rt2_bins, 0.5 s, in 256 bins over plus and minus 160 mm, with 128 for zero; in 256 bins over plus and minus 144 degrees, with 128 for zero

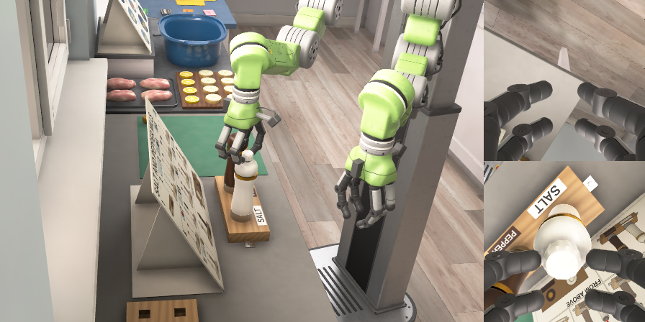R 507 183 193, 0 0 -100, 81 59 0, 33, tips 19 -25 131, 18 24 131, -18 24 130, -18 -25 130. L 384 502 229, 0 0 -100, -26 97 0, 21, tips 18 18 147, 18 -18 147, -18 -18 146, -18 18 147. Base. Camera 994 1253 887, -36 -78 -51, -92 37 8

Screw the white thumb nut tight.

0 132 133 128 128 128 151 189 128 128 128 128 128 128 128 128 128 128 128 128 128 128 128 128 128 128 212 128 128 128 128 128 128 128 128 128 128 128 128 128 128 128
